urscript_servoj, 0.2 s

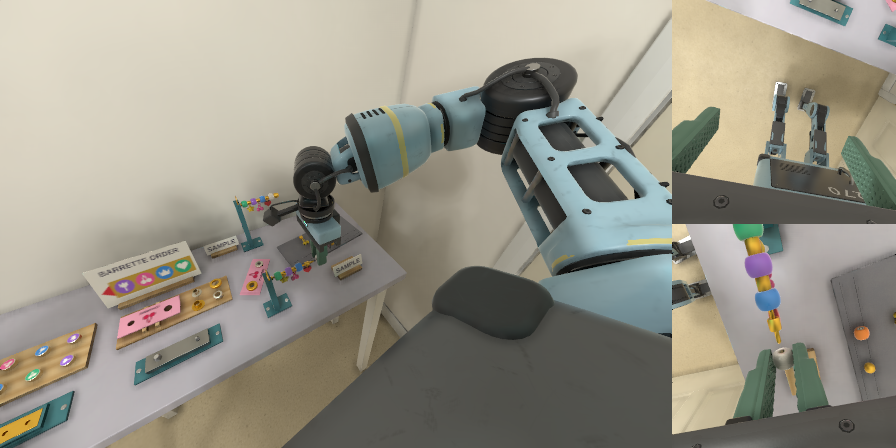R joints 141 44 -124 111 -76 70 -24, 467 -223 962, 0 1 -100, 99 -11 0, 17. L joints 157 39 -86 112 -47 104 -100, 332 156 1240, 0 0 -100, 0 -100 0, 110. Torso joints 431. Base. Head -37 40. Camera 169 -50 1350, 61 -45 -65, -60 -80 0
servoj([2.4593, 0.7602, -2.1600, 1.9420, -1.3254, 1.2136, -0.4206]) # right
rq_move(215) # right
servoj([2.7322, 0.6858, -1.5024, 1.9606, -0.8134, 1.8152, -1.7468]) # left
rq_move(0) # left
set_torso([0.431])
set_base([0.000, 0.000, 0.0000])
set_head([-0.6395, 0.7067])

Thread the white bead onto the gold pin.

servoj([2.4575, 0.7594, -2.1594, 1.9397, -1.3252, 1.2126, -0.4229]) # right
rq_move(228) # right
servoj([2.7316, 0.6873, -1.5025, 1.9606, -0.8140, 1.8156, -1.7481]) # left
set_head([-0.6373, 0.7049])
